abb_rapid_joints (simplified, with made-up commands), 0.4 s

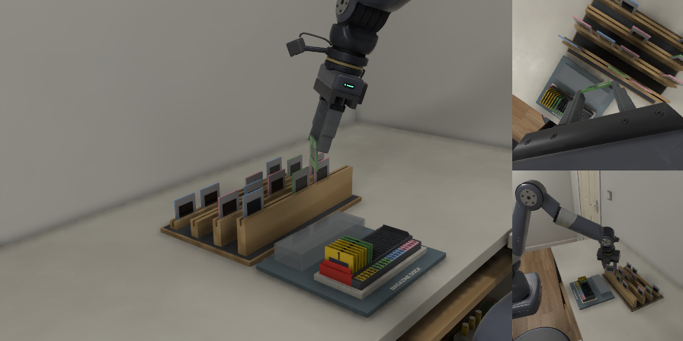R joints 9 37 82 20 56 -79, 568 -19 180, 16 26 -95, 85 -52 0, 49. Torso joints 540. Base. Camera -107 641 458, 75 -58 -33, -62 -78 -3
MoveAbsJ [9.3,37.4,81.5,20.0,55.7,-78.6], v10, fine, tool0;
g_MoveTo 49.4;
Set_torso [539.6];
Set_base [0.0,0.0,0.0];

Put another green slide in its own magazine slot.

MoveAbsJ [9.1,33.3,90.7,21.8,56.4,-96.7], v200, fine, tool0;
g_MoveTo 45.5;
Set_base [-0.1,0.0,0.0];
